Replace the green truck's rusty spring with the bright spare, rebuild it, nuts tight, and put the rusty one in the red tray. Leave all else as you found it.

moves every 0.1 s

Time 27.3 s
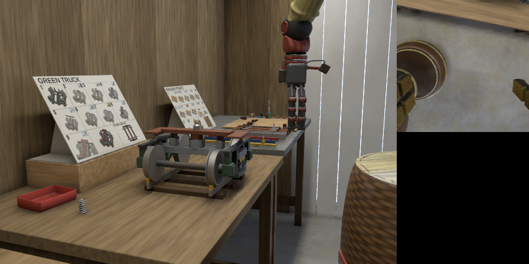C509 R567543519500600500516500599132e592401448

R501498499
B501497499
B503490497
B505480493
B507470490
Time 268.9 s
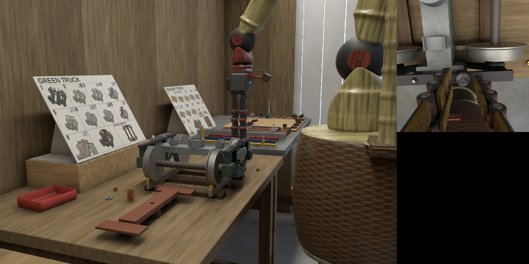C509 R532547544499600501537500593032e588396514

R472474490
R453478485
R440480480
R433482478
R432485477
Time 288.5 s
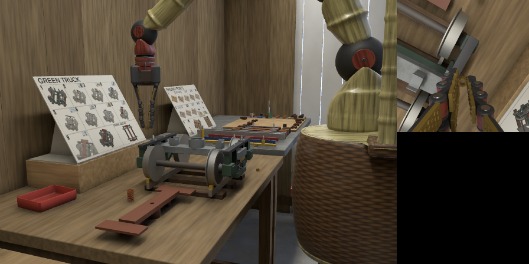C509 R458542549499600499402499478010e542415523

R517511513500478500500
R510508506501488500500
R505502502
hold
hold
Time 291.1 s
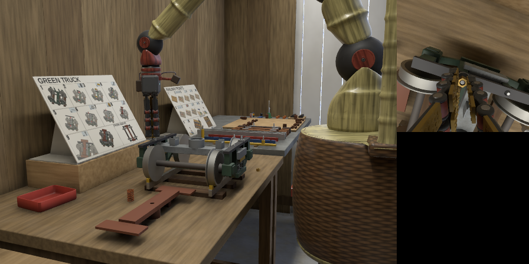C509 R461550551500600500511500599010e541417525

R501502500500562500500
R501502500500563500500
R501502500500563501500
R501502500500563501500
R501502500500563501500
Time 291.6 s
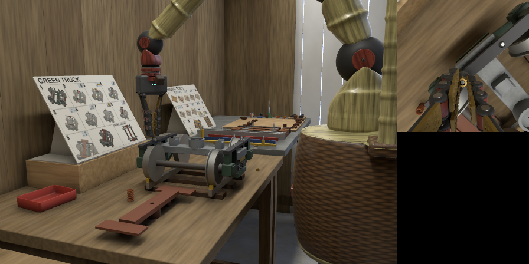C509 R461550551500600500593500537010e541417525

R501502500500563501500
R501502500500562501500
R501502501500562500500
R501502501500563500500
R501502501500563500500
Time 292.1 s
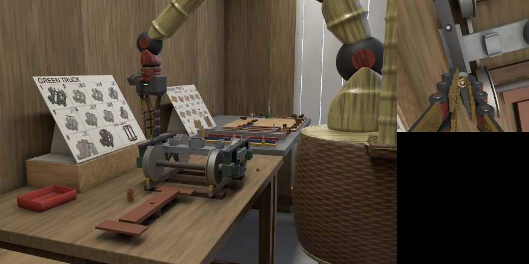C509 R461550551500600500576500435010e541417525

R501502501500563500500
R501502501500563500500
R501502501500559500514
R501502501500539500510
hold
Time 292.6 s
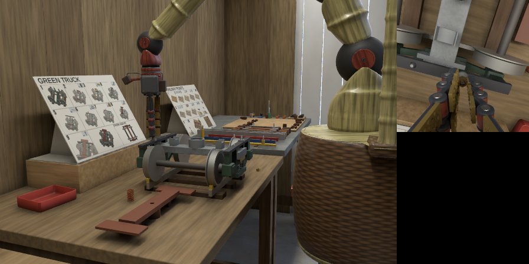C509 R461550551500600499490499401010e541417526

hold
hold
hold
R503497500501496500500
R503497500501476501500
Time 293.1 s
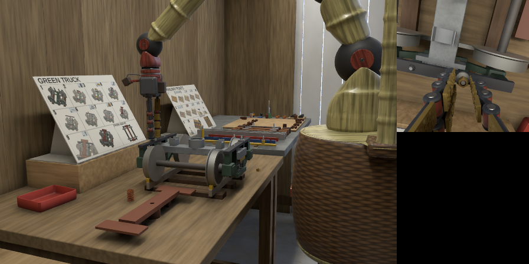C509 R461551551500600500489500401021e541417526

R502498500500454501500
R501498500499441500500
R501498501500438500500
R501498501500437500500
R502498500500437500500
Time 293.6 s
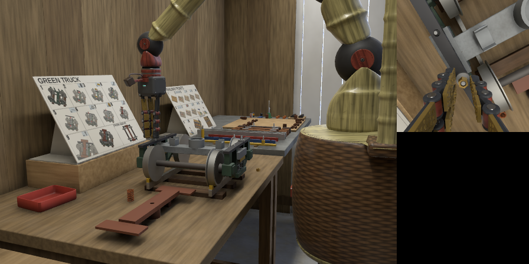C509 R461551551500600500574500433021e541417525

R501498500500438500500
R501498501500438500500
R501498501500438500500
R501498501500438500500
R502498500500438500500
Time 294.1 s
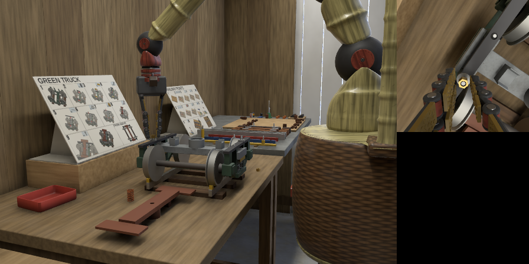C509 R461550551500600500594500535020e541417525

R502498500500437500500
R502498500500437500500
R501498501500438500500
R501498501500438500500
R501498501500438500500
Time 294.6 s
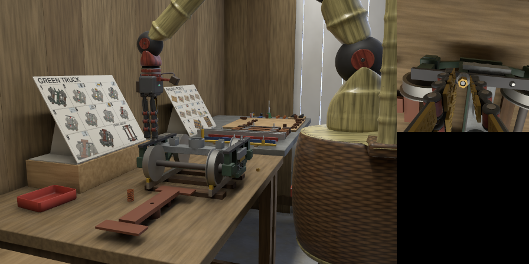C509 R461550551500600500512500599020e541417525

R502498500500437500500
R502498500500437500500
R501498500500438500500
R501499501500438500500
R501499501500438500500
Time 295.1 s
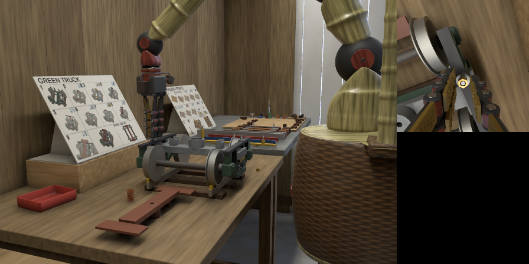C509 R461550551500600500418500557020e541417525

R502498501500437500500
R501498500500437500500
R501498500500442500486
R501498500500462500500
hold
